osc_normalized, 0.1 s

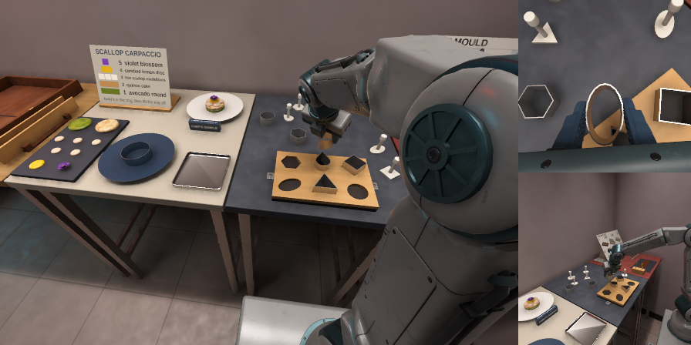R 544 28 91, 44 -28 -86, -56 -83 -1, 39. Base. Camera 3 160 485, 68 8 -72, 12 -99 0

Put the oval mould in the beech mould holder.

[-0.117, 0.084, -0.005, 0.000, -0.004, -0.083, 0.47, 0.000, 0.000, 0.000]
